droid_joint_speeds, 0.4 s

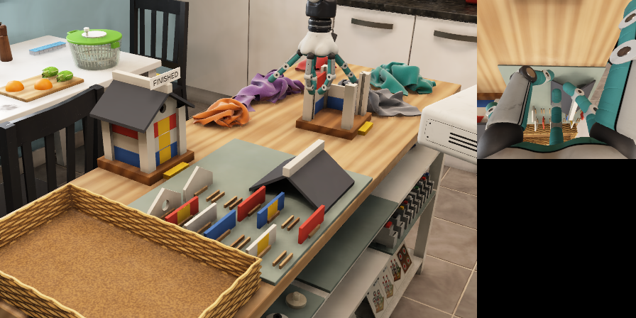R joints -1 32 102 5 49 -146, 582 25 187, -6 7 -100, -80 59 9, 24, tips 0 -20 147, 113 -36 129, 12 16 147, -12 16 147, -113 -37 129. Torso joints 807. Base. Camera -343 1144 696, 66 -60 -45, -67 -74 1

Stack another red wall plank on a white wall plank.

[-0.47, -0.16, 0.22, -0.05, -0.10, -0.02, 0.85, 0.000, 0.000, 0.000, 0.000, 0.000, 0.000, 0.000, 0.000, 0.000, 0.000, 0.000, 0.000, 0.000, 0.000, 0.000, 0.000, 0.000, 0.000, 0.000]
